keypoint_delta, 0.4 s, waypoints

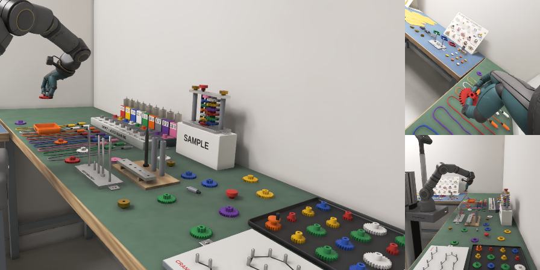R -545 172 1227, -24 96 -17, -71 -5 70, 6, tips 15 26 90, 15 51 92, 5 37 57. Base. Camera 333, 1 22 98, 100 -7 0

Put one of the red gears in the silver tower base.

R500500500497500503503501496t500501499i500497499m500500500 B533387521
